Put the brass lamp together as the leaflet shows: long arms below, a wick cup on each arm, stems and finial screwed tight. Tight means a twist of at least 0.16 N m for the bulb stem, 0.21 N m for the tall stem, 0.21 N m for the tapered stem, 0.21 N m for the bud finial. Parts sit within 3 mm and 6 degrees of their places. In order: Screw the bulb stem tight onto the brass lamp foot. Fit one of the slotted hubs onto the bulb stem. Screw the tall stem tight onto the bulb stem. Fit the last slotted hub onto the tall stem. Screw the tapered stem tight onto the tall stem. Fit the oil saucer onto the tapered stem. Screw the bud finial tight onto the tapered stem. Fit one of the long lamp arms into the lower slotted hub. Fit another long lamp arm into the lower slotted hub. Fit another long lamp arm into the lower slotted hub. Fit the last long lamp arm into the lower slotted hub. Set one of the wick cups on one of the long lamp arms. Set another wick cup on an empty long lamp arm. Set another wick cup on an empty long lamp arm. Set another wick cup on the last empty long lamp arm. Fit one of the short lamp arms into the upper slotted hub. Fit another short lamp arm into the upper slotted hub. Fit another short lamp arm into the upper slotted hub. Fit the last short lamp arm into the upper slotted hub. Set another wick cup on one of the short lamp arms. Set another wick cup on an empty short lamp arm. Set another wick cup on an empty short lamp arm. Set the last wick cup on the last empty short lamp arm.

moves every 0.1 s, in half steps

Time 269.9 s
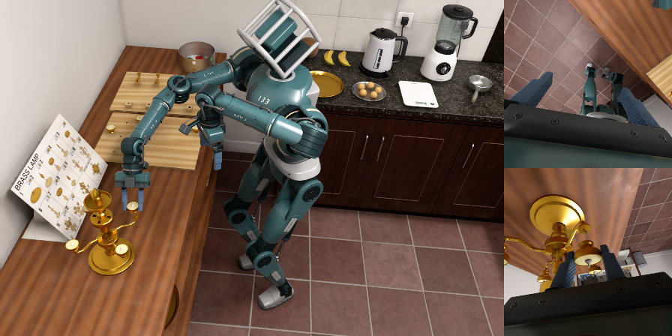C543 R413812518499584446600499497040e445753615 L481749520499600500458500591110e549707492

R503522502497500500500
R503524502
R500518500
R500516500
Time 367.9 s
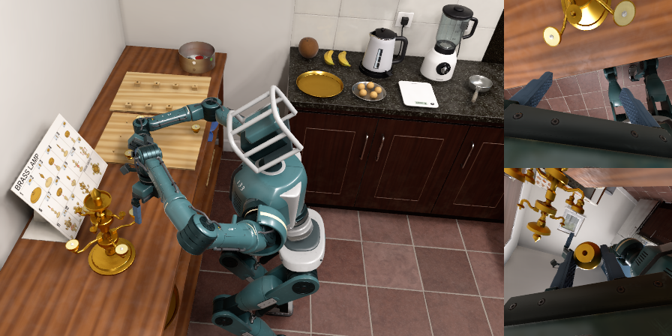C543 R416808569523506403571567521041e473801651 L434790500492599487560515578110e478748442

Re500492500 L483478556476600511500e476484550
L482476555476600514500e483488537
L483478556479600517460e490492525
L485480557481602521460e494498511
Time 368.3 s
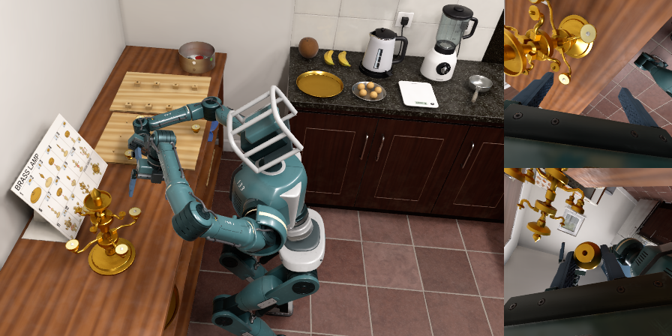C543 R416808569523506403571567521041e472800651 L431785512469594484593533513102e474745451

L485480557484602523460e495506496
L487482558489602527460e497514482
L488486560492604529500e495524471
L491490562495604532500e493536461
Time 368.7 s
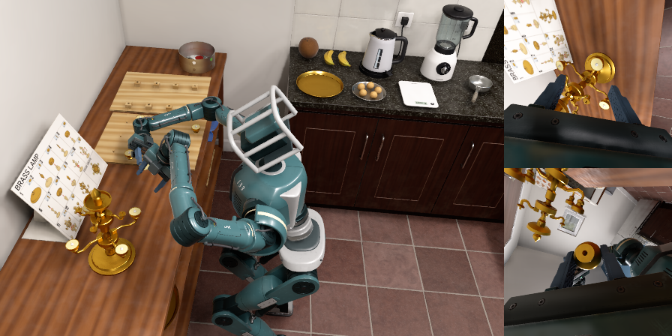C543 R416808569523506403571567521041e472800651 L428781525446584509567549444066e473747448

L494496565499604533500e487550456
L499504566504604534500e482564452
L502510568508604535500e478574454
L501524570512598533500e472580465
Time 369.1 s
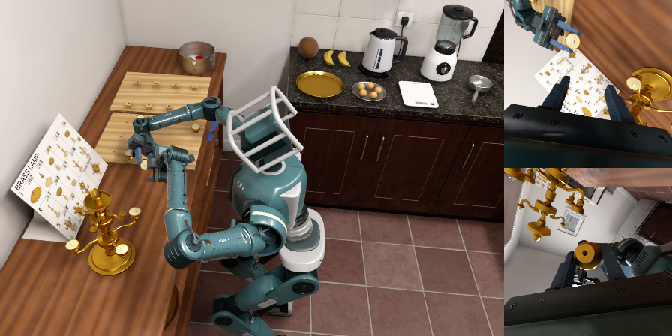C543 R416808569523506403571567521041e473800651 L428782539450569553497559420058e469760439

L496536569513584528500
R500500500 L488544562511554519500
L481548556505524509500
L475548554
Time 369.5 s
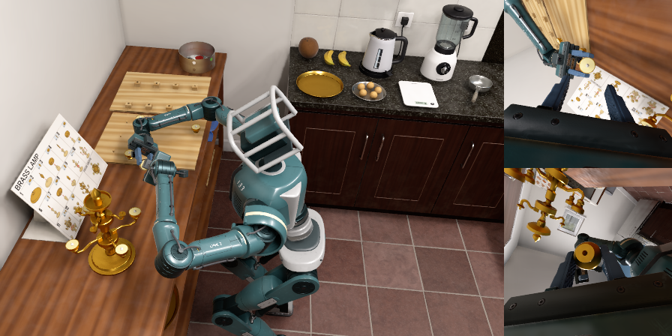C543 R416808569523506403571567521041e473800651 L425792552463560571463561430058e461772440

L473546553
L477540545e473504540
L483532535e481502533
L491516518e491502518
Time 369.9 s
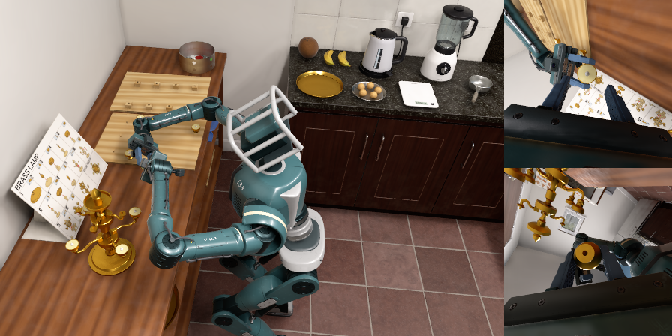C543 R416808569523506403571567521041e473800651 L420800561464560571464561429058e455773448

L498506506
hold
hold
L492508514
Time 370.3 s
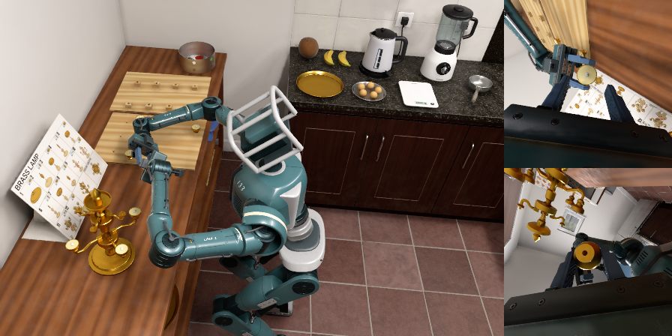C543 R416807569523506403571567521041e473800651 L420800562463560571464561430058e455774449

L483518527502500501500
L481526533
L482524532502498501500
L487520526
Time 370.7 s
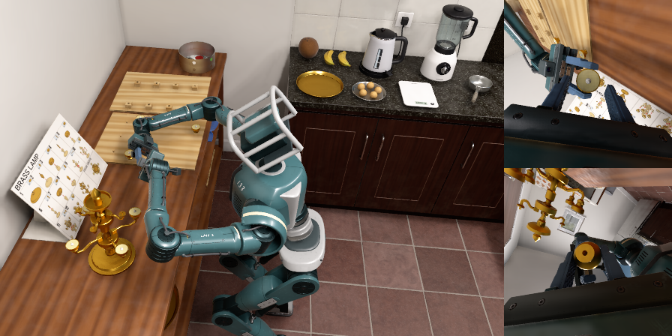C543 R416808569523506403571567521041e473800651 L416805569463559571464561430058e451776455

L491516518
L492512514
L492510514
L492510514
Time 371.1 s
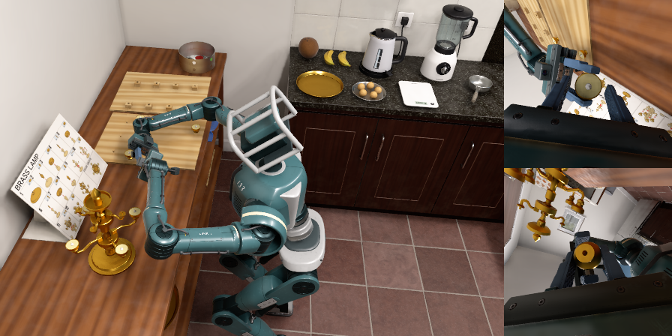C543 R416808569523506403571567521041e473800651 L414807572462559571464561430058e450777458

L494512513
L497508507
hold
hold
L500500500500500500460
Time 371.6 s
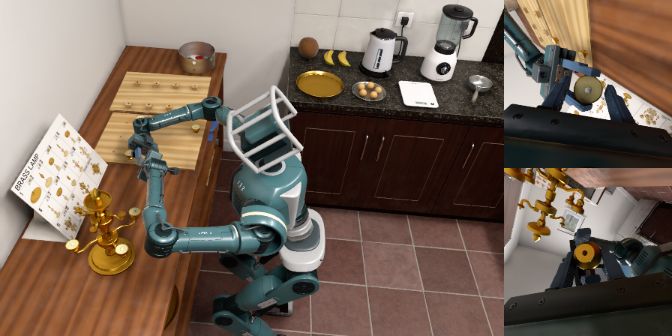C543 R416808569523506403571567521041e473800651 L413809573462559571464561430058e449778460

L500500500500500500460
L500500500500500500460
L500500500500500500460
L500500500500500500460
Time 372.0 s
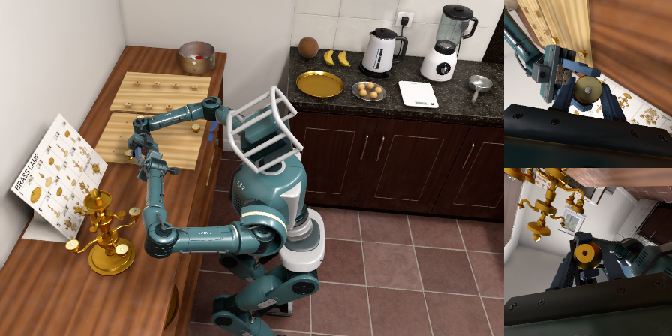C543 R416808569523506403571567521041e473800651 L413809573462559571464561430040e449778460

hold
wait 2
R500500500500500500516
hold
hold
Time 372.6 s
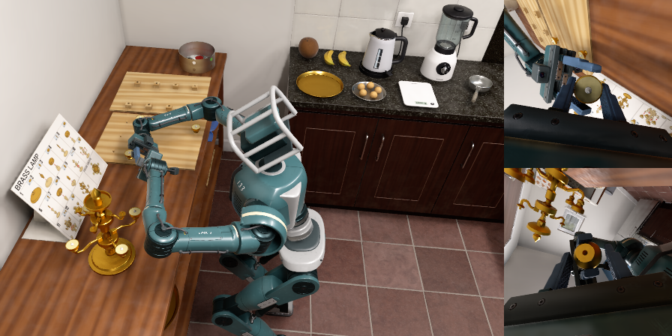C543 R416808569523506403571567521056e473800651 L413809573462559571464561430040e449778460

hold
R497500513
R493498535
R486496556
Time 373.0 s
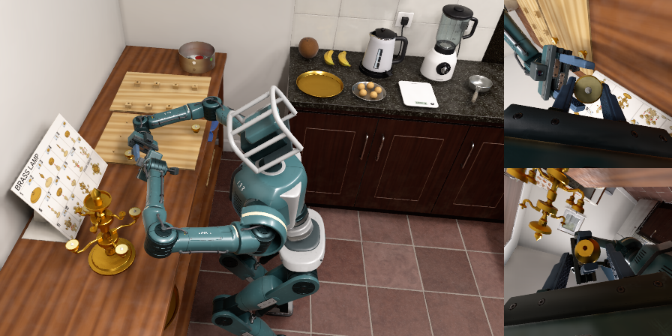C543 R415807574523506403571567521057e473800651 L413809573462559571464561430040e449778460

R482496567
R484496572
R484496572
R483494566
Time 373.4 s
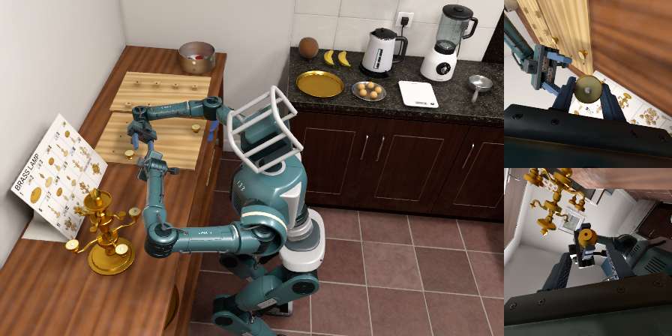C543 R411806589523506403571567521057e473800652 L413809573462559571464561430040e449778460

R486496553
R493496535
R498498516
hold
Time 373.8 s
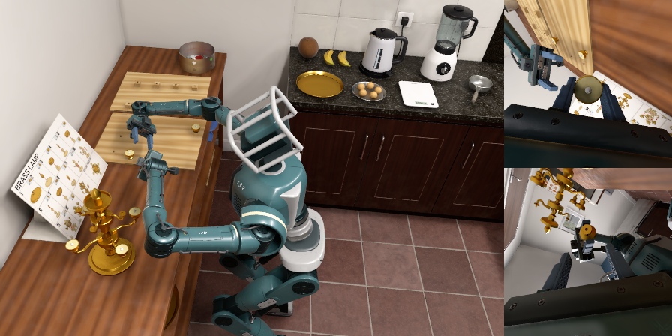C543 R410806596523506403571567521057e472800651 L413809573462559571464561430040e449778460

hold
hold
hold
R498502499
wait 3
